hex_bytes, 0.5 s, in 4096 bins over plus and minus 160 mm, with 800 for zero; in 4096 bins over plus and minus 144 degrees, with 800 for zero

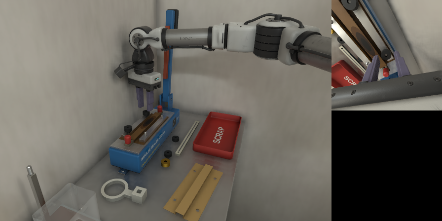R -71 311 693, 0 100 1, -76 0 65, 34. Base. Camera 428, 0 43 90, 100 0 0

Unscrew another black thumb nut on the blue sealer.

7E97E68DD8008037EEE01800800800
